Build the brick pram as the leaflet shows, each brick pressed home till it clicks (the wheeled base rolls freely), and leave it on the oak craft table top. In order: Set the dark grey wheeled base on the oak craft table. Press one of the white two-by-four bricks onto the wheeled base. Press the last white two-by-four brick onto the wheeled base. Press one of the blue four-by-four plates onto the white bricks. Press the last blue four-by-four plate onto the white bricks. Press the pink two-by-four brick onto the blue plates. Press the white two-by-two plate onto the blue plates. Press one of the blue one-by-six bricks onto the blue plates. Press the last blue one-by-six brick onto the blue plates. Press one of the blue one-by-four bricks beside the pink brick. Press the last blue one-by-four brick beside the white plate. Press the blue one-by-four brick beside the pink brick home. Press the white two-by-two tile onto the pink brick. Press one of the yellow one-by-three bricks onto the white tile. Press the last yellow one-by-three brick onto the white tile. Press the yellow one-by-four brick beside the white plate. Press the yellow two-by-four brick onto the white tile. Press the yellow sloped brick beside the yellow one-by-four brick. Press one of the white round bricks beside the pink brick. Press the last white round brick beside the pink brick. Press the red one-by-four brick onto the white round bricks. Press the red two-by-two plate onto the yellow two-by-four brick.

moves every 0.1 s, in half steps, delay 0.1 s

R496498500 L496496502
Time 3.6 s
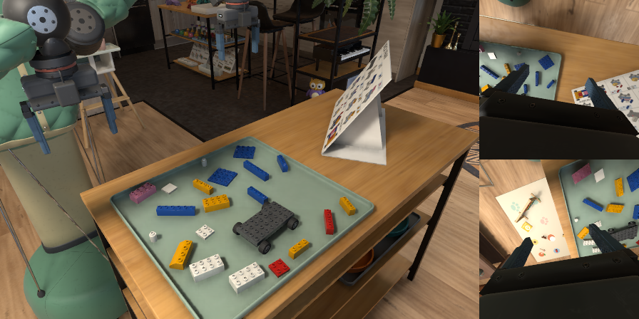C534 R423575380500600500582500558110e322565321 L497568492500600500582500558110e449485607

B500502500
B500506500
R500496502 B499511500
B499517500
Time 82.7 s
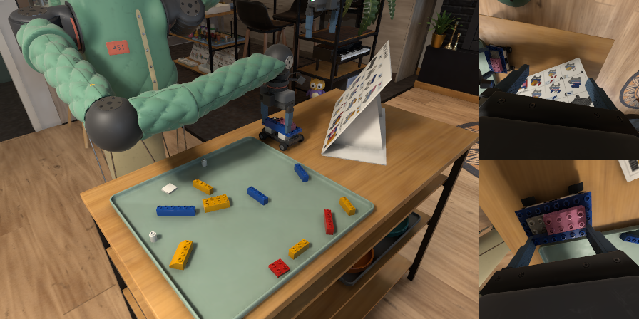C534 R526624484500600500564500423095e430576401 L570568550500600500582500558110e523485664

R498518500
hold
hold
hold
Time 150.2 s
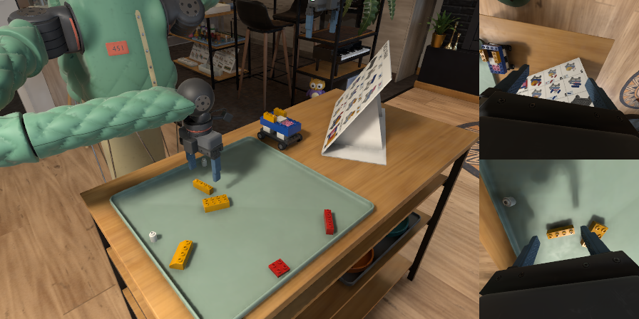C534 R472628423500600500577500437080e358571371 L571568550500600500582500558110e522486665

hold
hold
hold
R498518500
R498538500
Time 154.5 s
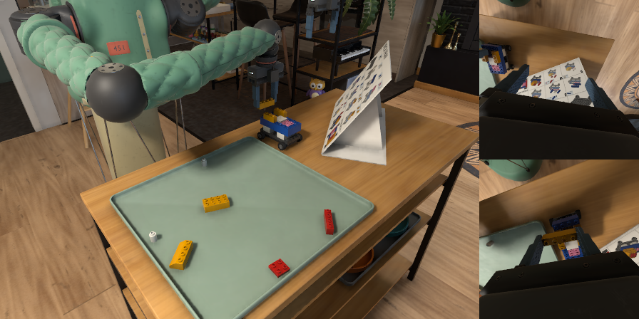C534 R519610498500600500580500560062e436559403 L571568550500600500582500558110e522485664

R501508506
hold
hold
hold
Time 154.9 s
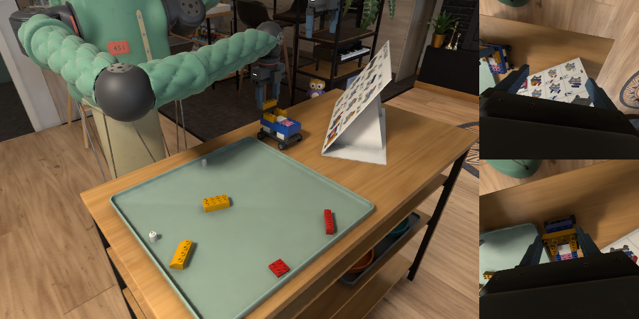C534 R520612501500600500576500564062e438560405 L571568550500600500582500558110e522485664

R498508500
R498516498500498500500
R498518498
R498516498
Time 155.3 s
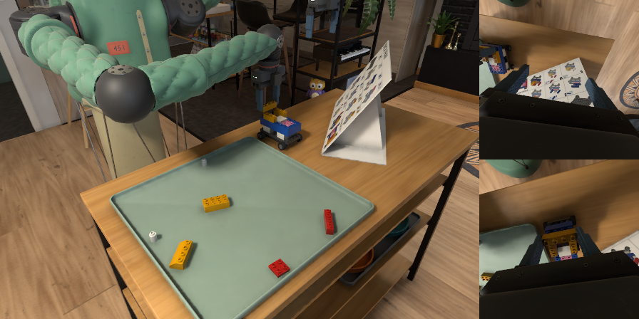C534 R521615500500600500576500565062e438561405 L571568550500600500582500558110e522485664

R498512500
R498508500
R498504500
R498502500
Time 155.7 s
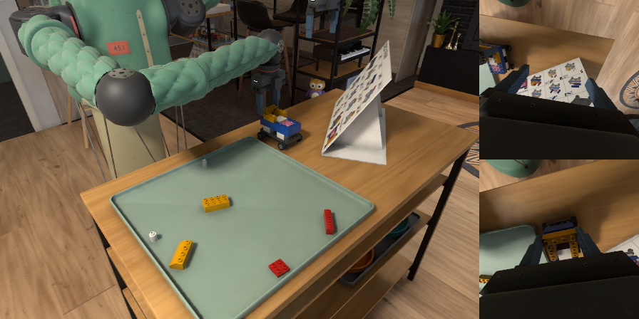C534 R521618500500600500576500565062e438563405 L571568550500600500582500558110e522485664

R498502500
hold
R496500502
R496500502
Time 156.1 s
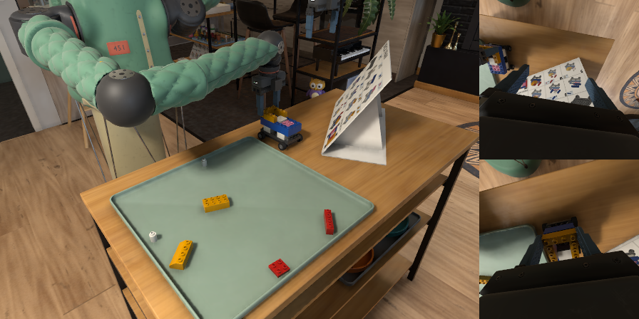C534 R521618500500600500576500565062e437563405 L571568550500600500582500558110e522485664

hold
R498502500
hold
hold
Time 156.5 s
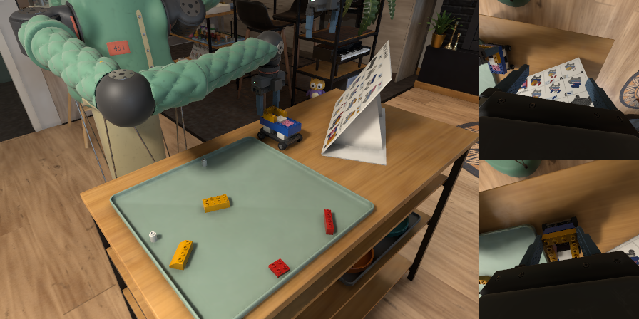C534 R521619500500600500576500565062e437563405 L571568550500600500582500558110e522485664

hold
R498506500
R498510500
R496514502
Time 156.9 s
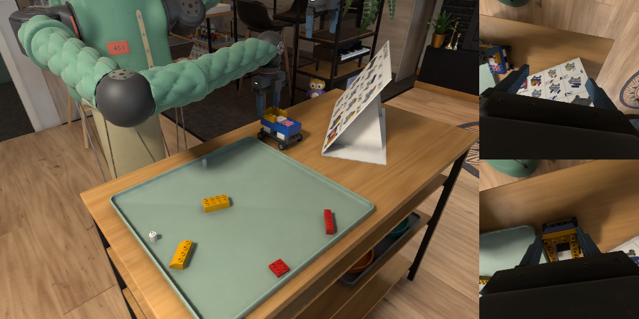C534 R521619500500600500576500565062e437563405 L571568550500600500582500558110e522485664

R496514502
hold
R498514500
hold
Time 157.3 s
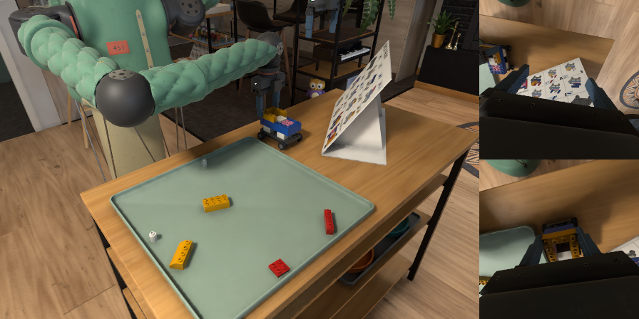C534 R521619500501600499576500565063e438564405 L570568550500600500582500558110e523485664

hold
hold
hold
hold
